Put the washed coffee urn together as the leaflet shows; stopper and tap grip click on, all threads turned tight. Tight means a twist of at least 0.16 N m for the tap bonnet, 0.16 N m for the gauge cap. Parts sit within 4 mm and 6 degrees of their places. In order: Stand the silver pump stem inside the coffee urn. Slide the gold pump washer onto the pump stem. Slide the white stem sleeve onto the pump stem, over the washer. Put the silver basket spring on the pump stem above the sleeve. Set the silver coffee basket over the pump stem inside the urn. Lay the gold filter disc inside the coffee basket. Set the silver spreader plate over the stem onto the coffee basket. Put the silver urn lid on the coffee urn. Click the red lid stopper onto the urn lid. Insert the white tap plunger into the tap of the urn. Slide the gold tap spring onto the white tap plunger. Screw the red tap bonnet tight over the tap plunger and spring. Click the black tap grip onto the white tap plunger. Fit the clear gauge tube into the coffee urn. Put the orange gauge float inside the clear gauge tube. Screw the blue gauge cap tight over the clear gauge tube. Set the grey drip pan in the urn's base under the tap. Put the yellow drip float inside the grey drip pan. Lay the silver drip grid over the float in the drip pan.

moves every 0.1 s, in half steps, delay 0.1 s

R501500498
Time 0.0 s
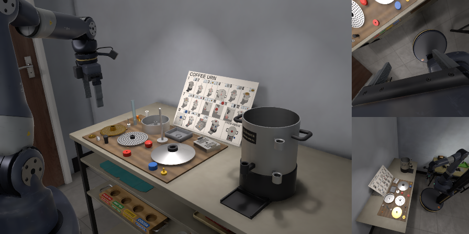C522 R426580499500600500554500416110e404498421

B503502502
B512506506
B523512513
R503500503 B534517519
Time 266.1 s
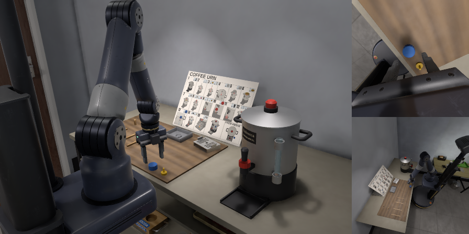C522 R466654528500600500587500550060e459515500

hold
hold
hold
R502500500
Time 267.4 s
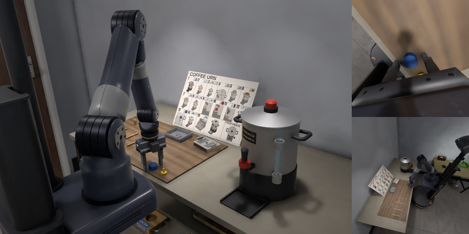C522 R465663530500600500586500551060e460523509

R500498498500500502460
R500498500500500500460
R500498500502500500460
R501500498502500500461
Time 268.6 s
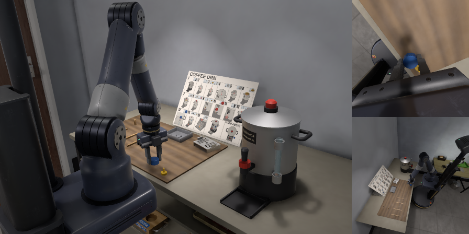C522 R470653524499600500584501554035e462513496

R560444425500490498500
R560444425500490498500
R560444427500490498500
R565444428498490499500
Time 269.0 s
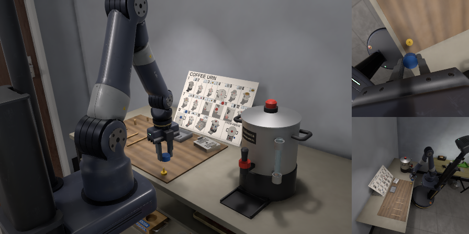C522 R482642510499600501580500560035e464506481

R567444430498490499500
R568446434498490500500
R571446437500490500500
R574444442500490498500
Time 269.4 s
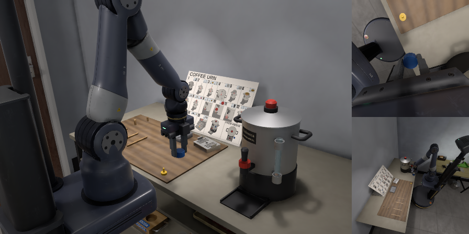C522 R496630495499600501576500565035e462500464

R577444446498490499500
R580446449498488499500
R585446452500488498500
R586448458500490500500
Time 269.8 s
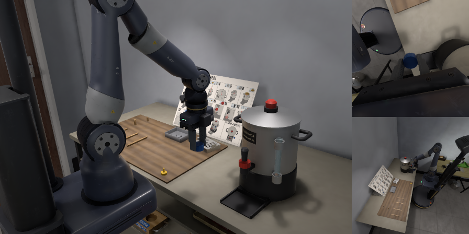C522 R515616482500600501569500572035e460499455

R589448461498490500500
R588448464498490499500
R588448466500490498500
R591450469500490500500
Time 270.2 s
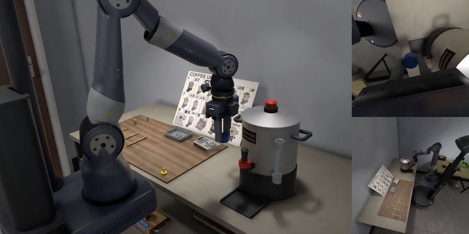C522 R531606474500600500564500577035e465500454

R591450469500490500500
R591450469500490498500
R589452470500490498500
R584466473500488500500
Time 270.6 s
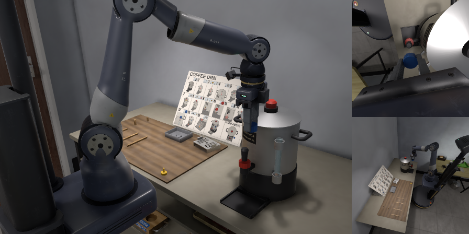C522 R554593467500600500557500582035e478504453

R574486475500488500500
R547512482
R517530492500498498500
R502524500
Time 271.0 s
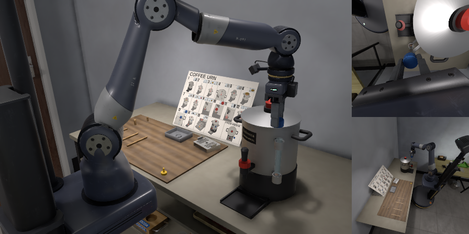C522 R567591462499600500552500586035e487508452

hold
hold
hold
hold
R503516495
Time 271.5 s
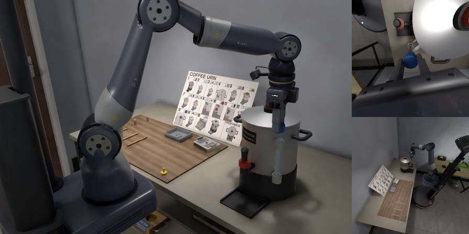C522 R567595462500600500551500586035e488508453

R506532492
R504534493
R499526496
R498522499
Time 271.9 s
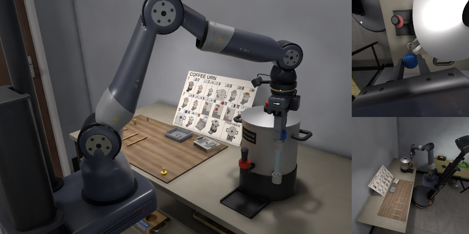C522 R568601461500600500551500586035e490510452

R500518500
R498512500
hold
hold
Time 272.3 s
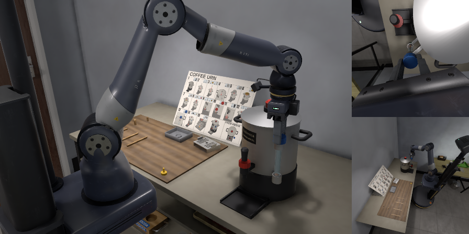C522 R568603461500600500551500586035e491511453

R498502500500546500504
R498502500500592500500
R498502500500610500500
R498502500500612500500
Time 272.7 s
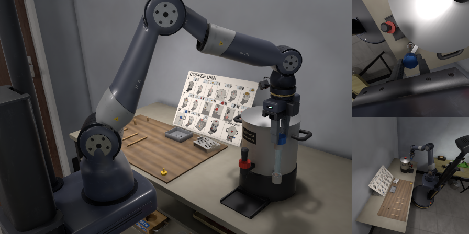C522 R568603461500600500583500556035e491511453

R498502499500612500500
R498502499500612498500
R498502499500612498500
R498502499500612500500
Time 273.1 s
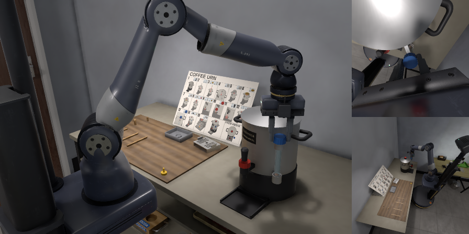C522 R569603461500600500597500478035e492511453

R498502499500614498500
R498502499500612498500
R498502499500612500500
R496502499500612500500
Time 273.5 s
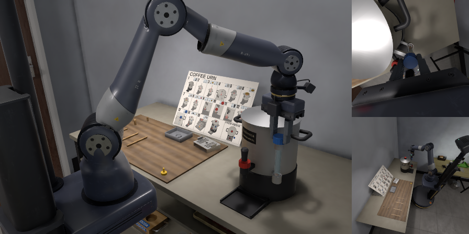C522 R569604461500600500539500408035e492511453

R496502499500612500500
R496502499500614500500
R496502501500612500500
R496502501500610500500
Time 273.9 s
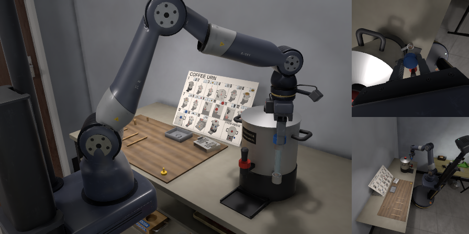C522 R569604461500600500467500406035e492511452

R496502501500610500500
R496502501500614500500
R496502501500612500500
R496502501500614500500
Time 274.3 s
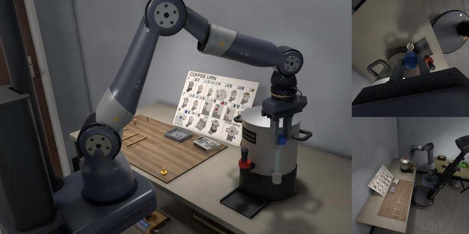C522 R569604461500600500408500460035e492511452

R498502500500610500500
R498502500500610500500
R498502500500612498500
R498502500500614498500
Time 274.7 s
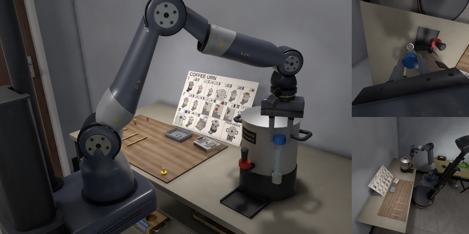C522 R568604461500600500409500541035e492511452

R498502500500612500500
R498500500500604500500
R498500500498568500500
R498500500498524500500
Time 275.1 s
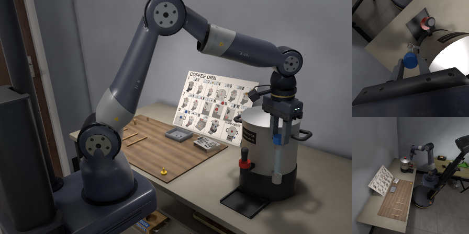C522 R568604461500600501466499594035e492511452

hold
hold
R498500500500500500511
hold
